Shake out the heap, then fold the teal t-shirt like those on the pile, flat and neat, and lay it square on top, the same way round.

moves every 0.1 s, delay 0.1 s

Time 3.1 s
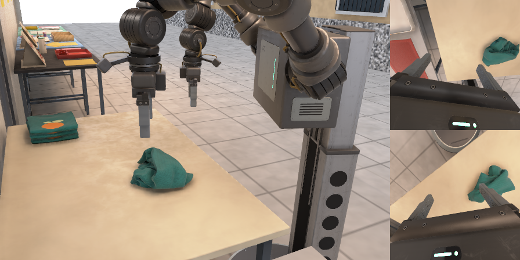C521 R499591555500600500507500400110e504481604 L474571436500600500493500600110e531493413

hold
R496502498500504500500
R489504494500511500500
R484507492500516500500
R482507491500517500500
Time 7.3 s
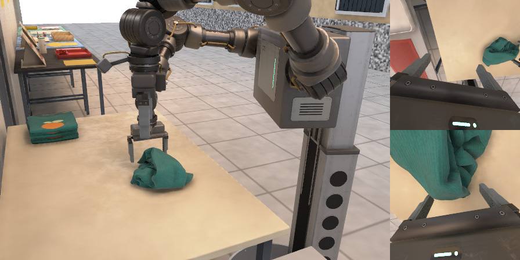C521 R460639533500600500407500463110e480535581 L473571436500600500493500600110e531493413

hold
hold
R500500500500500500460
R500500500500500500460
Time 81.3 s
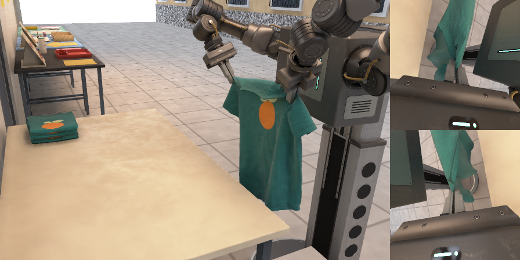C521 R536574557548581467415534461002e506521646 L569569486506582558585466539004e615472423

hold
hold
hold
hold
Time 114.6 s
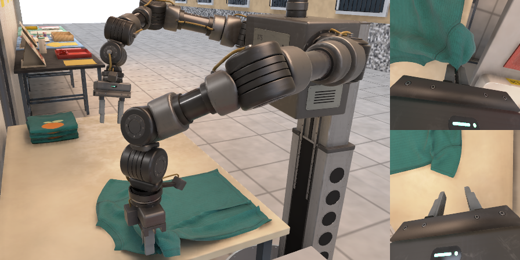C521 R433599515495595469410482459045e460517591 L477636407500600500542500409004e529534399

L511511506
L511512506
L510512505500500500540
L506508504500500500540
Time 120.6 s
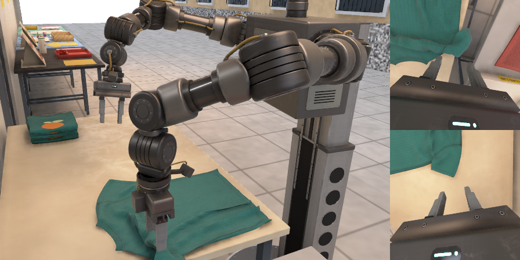C521 R433598515495595469410482459045e460517591 L480622407500600500542500409060e534526396

L497475495
L499490498
hold
hold
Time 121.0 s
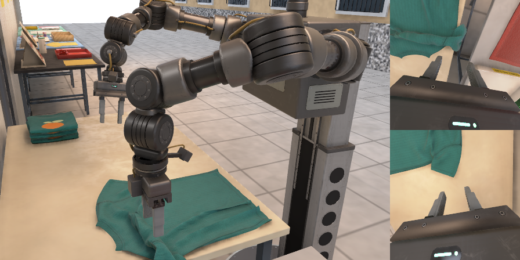C521 R433598515495595469410482459045e460517591 L479616405500600500542500409060e534522397

hold
hold
hold
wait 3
R500508496502504499500 L496503504500507500497
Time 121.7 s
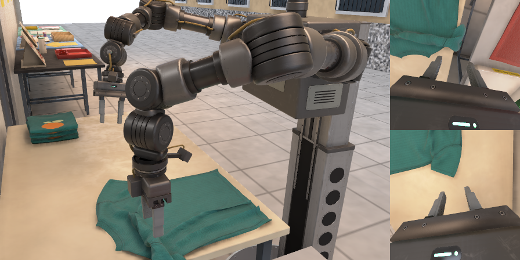C521 R433599515495595469410482459045e460517591 L479616405500600500542500409060e534522397

R501517491505508498500 L492506508500514500496
R501522488506510497500 L489509510500517500500
R500521488506510497500 L489510510500517500500
R500521488506511498500 L489509510500518500500
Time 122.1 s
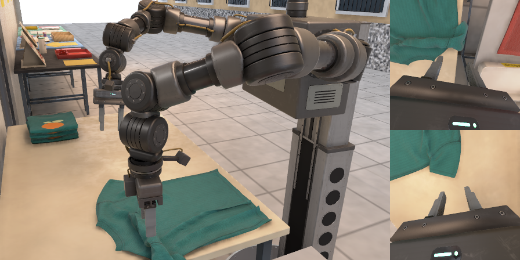C521 R433606510496597477405489469045e460521581 L475619409500600500522500402056e530523400

R501520488506511498500 L490508511500518500496
R501521489506510498500 L490508511500517500500
R501521489506510498500 L490508510500517501500
R500521488506511498500 L490508510500518501500e491510508
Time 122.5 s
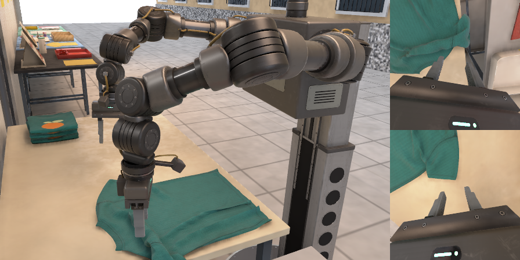C521 R434615506496599486402494483045e462527568 L471623413500600500497500400052e525525405

R501521488506511497500 L490509510500518500496e491513508
R501521488506510497500 L490509510500517500500e490510510
R501521489506510498500 L489508510500517500500e489507512
R501520489505510498500 L490508511500517500500e489505513
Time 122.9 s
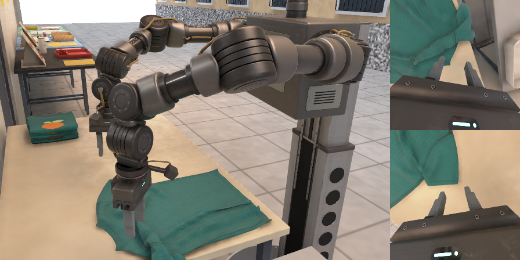C521 R434623501499600495400498498045e466534554 L467626417500600500472500404048e521529409

R501520490505510498500 L490509511500516500500
R501522493504506499500 L494515506500510500500
R501523496 L498521502500504500497
R500524499 L500524500
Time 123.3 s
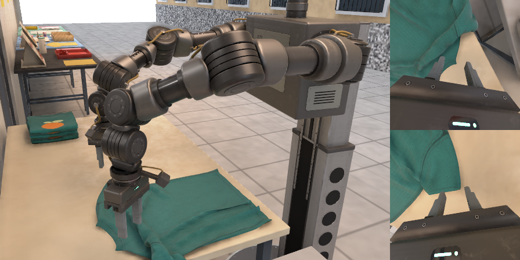C521 R434632498500600500400500507045e472542542 L464632420501600500458500409048e517533413

R499523500 L499522501e499523501
R499515501 L500515500
hold
hold
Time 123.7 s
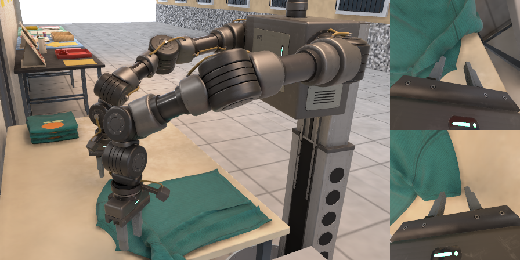C521 R434639498500600500400500507045e474547540 L464639420500600500458500409045e517539413

L501499501
hold
hold
hold
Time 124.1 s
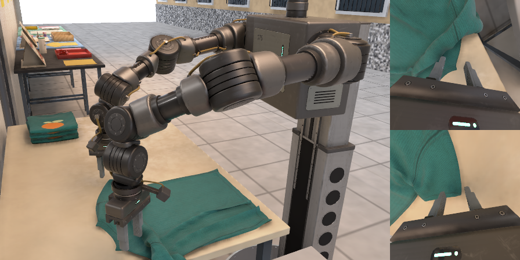C521 R434639498500600500400500507045e474547541 L464639420500600500458500409045e517539413

R500505500 L500504500
R499509500 L500509500
R498512500 L500512500
R497512500500501500500 L500512500
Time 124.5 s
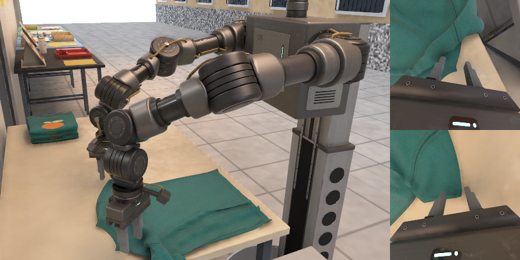C521 R434641498500600500400500507045e476550539 L464642420500600500458500409045e517541414

R498513500 L500512500
R499511500 L501511500
R498506501 L500507500
hold
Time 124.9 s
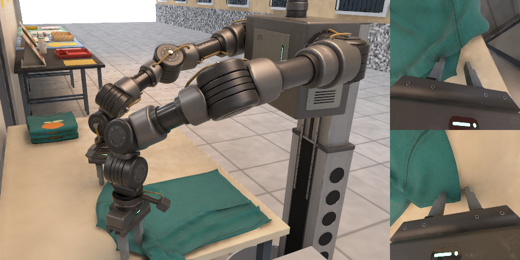C521 R433646498500600500400500507046e478554536 L464646420500600500458500409045e516544414

R500501500
hold
hold
R500501500500500500492 L500501500500500500492
hold
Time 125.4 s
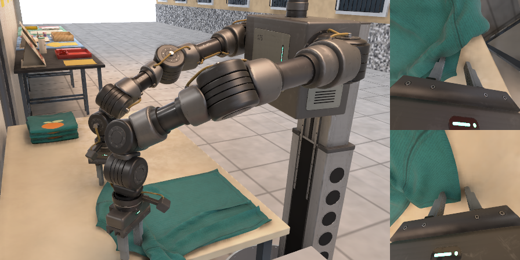C521 R433646498500600500400500507045e478555536 L464646420500600500458500409045e516544415

hold
hold
R499501500500500500490 L500501500500500500492
R499501500500500500490
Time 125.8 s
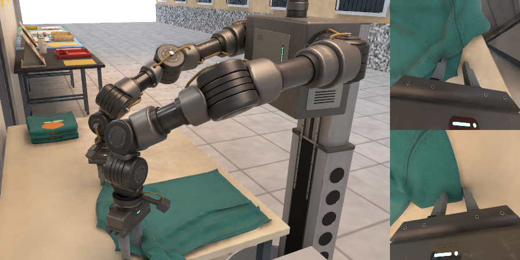C521 R433646498500600500400500507028e478555536 L464646420500600500458500409029e516544415

hold
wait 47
R500501500500500501492 L500501499500500500490
hold
hold
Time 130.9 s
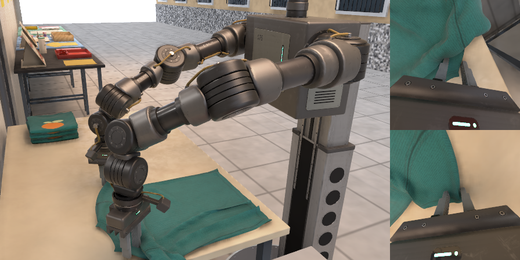C521 R433646498500600500400500507020e478554537 L464646420500600500458501409021e516544414

R499501500500500500500
R499501500500500500491 L500501500500500500491
L500501500500500500490
hold
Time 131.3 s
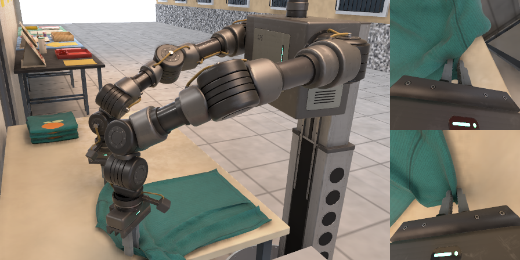C521 R433646498500600500400500507011e478554537 L464646420500600501458501409009e516544414

L500501500500500500503
R499501500500500500496 L500501500500500500497
hold
hold
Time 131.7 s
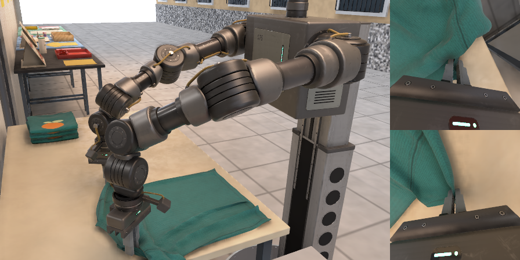C521 R433646498500600500400500507005e478555536 L464646420500600501458501409009e517544414

hold
hold
hold
L499501499499500500495
hold
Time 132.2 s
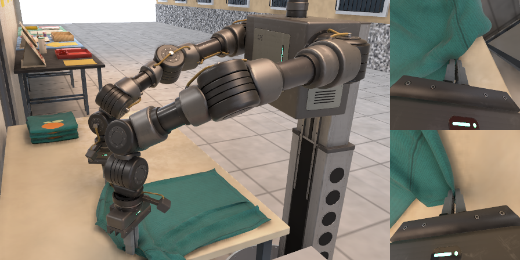C521 R433646498500600500400500507005e478555536 L464646420500600501458501409002e516544414

hold
L500501500
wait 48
R499499502 L497497501
R499496503 L495492502
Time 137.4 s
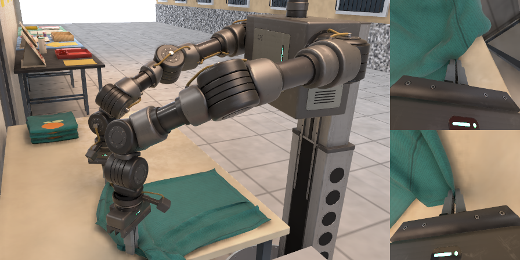C521 R433646498500600500400500507005e478554537 L464645420500600500458500409002e516544415

R498494504 L493488503
R498494505 L494487504
R499494505 L494487503
R499494505 L494488503
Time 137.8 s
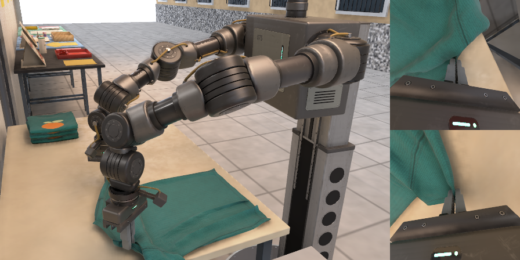C521 R432644500500600500400500507005e475552540 L461641421500600500458500409002e515541416

R498495506 L492489505
R496496509 L490491507
R496497510 L488492509
R496497511 L488492509
